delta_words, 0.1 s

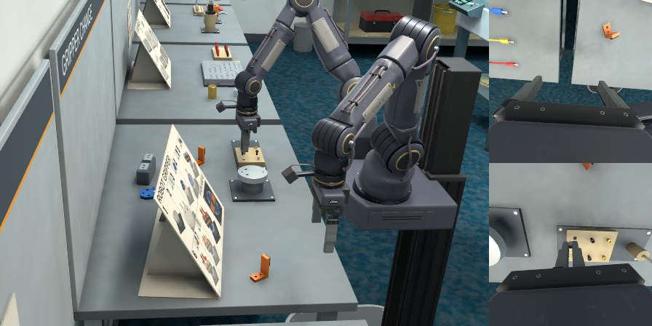R 41 850 1880, 0 100 0, -23 0 97, 7. L 204 714 1152, 0 100 0, -11 0 99, 110. Base. Camera 921, 2 43 90, 100 -5 0

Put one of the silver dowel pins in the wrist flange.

R up 21 near 39 cw 2 close 7 L right 0 tipaway 0
